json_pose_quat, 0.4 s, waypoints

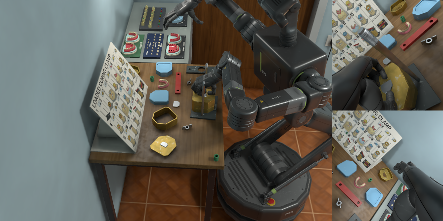R 349 -362 282, 0 1 -100, 98 -18 0, 96, tips 15 -36 106, 21 130 107, 4 130 108, -13 131 104, -31 124 85. L 356 -114 76, -2 1 -100, -86 51 2, 17, tips 17 -24 108, 17 -67 108, 6 -44 65, -10 -42 58, -22 -41 52. Base. Camera 947 1007 1219, -24 -67 -70, -93 37 -3
{"right": {"position": [0.349, -0.362, 0.282], "rotation": [0.003, -0.767, -0.642, -0.003], "gripper": 0.096, "thumb": [0.015, -0.036, 0.106], "index": [0.021, 0.130, 0.107], "middle": [0.004, 0.130, 0.108], "ring": [-0.013, 0.131, 0.104], "little": [-0.031, 0.124, 0.085]}, "left": {"position": [0.356, -0.114, 0.076], "rotation": [0.006, 0.493, -0.870, -0.010], "gripper": 0.017, "thumb": [0.017, -0.024, 0.108], "index": [0.017, -0.067, 0.108], "middle": [0.006, -0.044, 0.065], "ring": [-0.010, -0.042, 0.058], "little": [-0.022, -0.041, 0.052]}, "base": [0.000, 0.000, 0.000]}

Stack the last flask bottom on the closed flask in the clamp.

{"right": {"position": [0.352, -0.363, 0.280], "rotation": [0.004, -0.768, -0.640, -0.003], "thumb": [0.015, -0.034, 0.109], "index": [0.021, 0.127, 0.110], "middle": [0.004, 0.128, 0.111], "ring": [-0.013, 0.128, 0.107], "little": [-0.030, 0.122, 0.087]}, "left": {"position": [0.356, -0.114, 0.080], "gripper": 0.018, "thumb": [0.017, -0.023, 0.108], "index": [0.017, -0.070, 0.108], "middle": [0.006, -0.044, 0.073], "ring": [-0.010, -0.041, 0.064], "little": [-0.022, -0.040, 0.058]}}
